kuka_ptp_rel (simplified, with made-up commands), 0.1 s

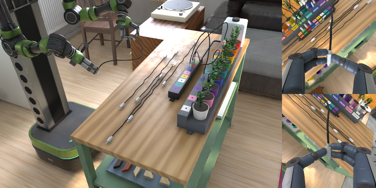R joints 5 -6 115 41 -100 29, 531 -145 948, 71 26 -66, 61 -69 39, 8, tips 0 -13 130, 12 12 131, -12 12 130. L joints 20 -3 112 44 -109 19, 531 233 948, 71 -26 -66, -62 -68 -39, 6, tips 0 13 129, 12 -11 131, -12 -11 131. Torso joints 677. Base. Camera 1269 -997 1627, -40 69 -61, 88 47 -6

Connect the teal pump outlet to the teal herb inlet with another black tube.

R: PTP_REL {A1 -0.02, A2 0.19, A3 -0.29, A4 -0.01, A5 0.03, A6 0.00}
R: GRIP(0.0)
R: SET_thumb({thumb_x 0.0, thumb_y 1.4, thumb_z -0.5})
R: SET_middle({middle_x 0.0, middle_y -1.2, middle_z -0.1})
L: PTP_REL {A1 -0.07, A2 0.19, A3 -0.32, A4 -0.05, A5 0.08, A6 0.00}
L: GRIP(0.0)
SET_base({forward 7.4, left 0.1, turn_left 0.00})
